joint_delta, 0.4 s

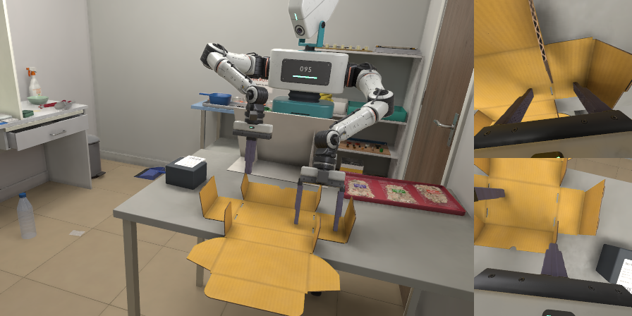R joints 101 22 -117 83 95 -63 -122, 552 -121 101, 17 0 -99, 2 -100 0, 0. L joints 78 13 -102 50 70 -54 -130, 689 131 18, 43 1 -90, -4 100 0, 105. Torso joints 388. Base. Camera 1628 119 531, -91 -24 -33, -28 96 6

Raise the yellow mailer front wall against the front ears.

R443424530278552472356501 L477484502457516517462501 B500500500
